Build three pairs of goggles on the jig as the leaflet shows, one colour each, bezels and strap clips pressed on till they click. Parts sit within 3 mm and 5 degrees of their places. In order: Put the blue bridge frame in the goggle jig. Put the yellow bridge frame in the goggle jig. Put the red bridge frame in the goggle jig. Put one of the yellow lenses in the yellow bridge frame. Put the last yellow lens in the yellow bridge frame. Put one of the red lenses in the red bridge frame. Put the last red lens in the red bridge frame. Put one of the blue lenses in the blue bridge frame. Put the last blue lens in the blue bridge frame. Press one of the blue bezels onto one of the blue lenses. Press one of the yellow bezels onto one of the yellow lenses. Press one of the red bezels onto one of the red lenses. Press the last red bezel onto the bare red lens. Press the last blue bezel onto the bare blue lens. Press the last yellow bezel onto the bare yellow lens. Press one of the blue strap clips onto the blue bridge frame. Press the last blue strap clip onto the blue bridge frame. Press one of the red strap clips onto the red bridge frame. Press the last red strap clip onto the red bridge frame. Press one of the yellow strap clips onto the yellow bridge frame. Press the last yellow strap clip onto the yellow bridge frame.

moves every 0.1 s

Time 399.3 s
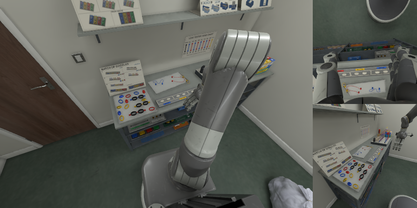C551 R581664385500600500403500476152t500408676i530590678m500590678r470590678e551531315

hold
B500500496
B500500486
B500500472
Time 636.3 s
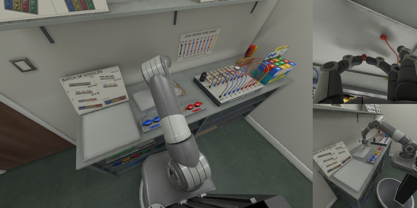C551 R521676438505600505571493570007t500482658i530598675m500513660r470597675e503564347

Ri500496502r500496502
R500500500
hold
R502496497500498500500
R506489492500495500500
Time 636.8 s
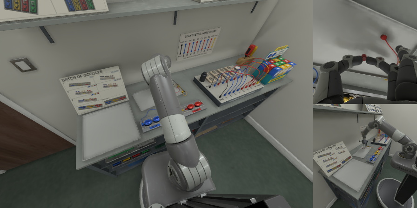C551 R521676438505600505570493571007t500482658i530595677m500513660r470594677e503564346

R512486486500491500500
R516490480499486500500
R519495477499483500500e512479487
R521497476500482500500e513479487
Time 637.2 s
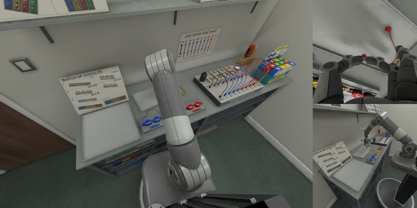C551 R528671430504600506554493584007t500482658i530595677m500513660r470594677e508554341

R520498475500482500500
R521498475499482500500
R521499475499482500500
R521499475499482500500
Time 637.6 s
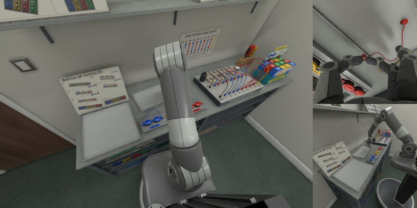C551 R537671419502600507528493596007t500482658i530595677m500513660r470594677e516545335

R520499475499482500500
R520499475500482500500
R521500475500482500500
R521500475499483500500
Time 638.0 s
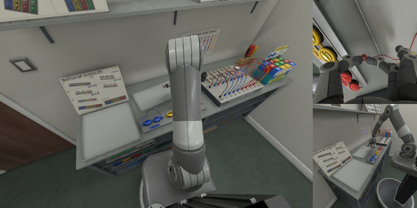C551 R546671407500600508500492600007t500482658i530595677m500513660r470594677e525539329

R520500475499483500500
R520500475500482500500
R520501476500482500500
R520501476499482500500
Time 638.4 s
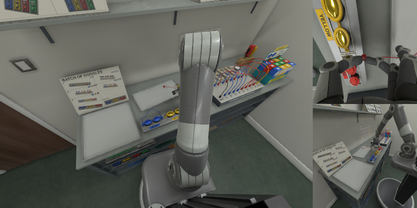C551 R555671396498600507472492596007t500482658i530595677m500513660r470594677e533534324

R518501479499482500500
R516501481499483500500
R513503485499485500500
R508505490500488500500
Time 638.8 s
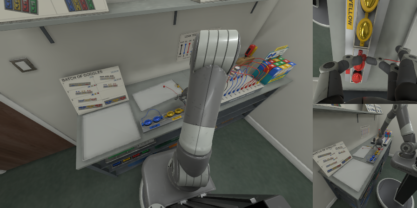C551 R562672388496600506448493585007t500482658i530595677m500513660r470594677e539532320

R505504494500493500500
R502502497500497500500
hold
hold
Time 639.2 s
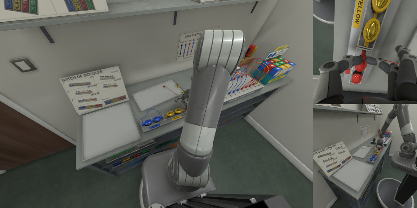C551 R564673386496600506442493581007t500482658i530595677m500513660r470594677e541532320

hold
hold
R500502500t500507496i500500499m500489494r500501499
R500505500m500488494
R500506500t500508496
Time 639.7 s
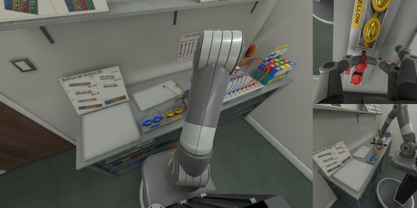C551 R564674386496600505442493581007t500482658i530594676m500512660r470595676e541532320

R500506500i500501500
R500505500
R500505500
R500504500
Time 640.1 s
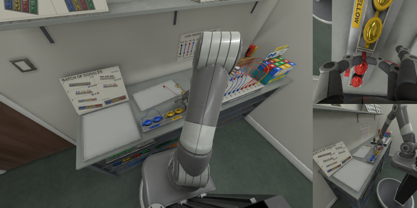C551 R564677386496600505442493581007t500482658i530595676m500512660r470595676e542533322

R500504500
R500506500
R500507500
R499510500
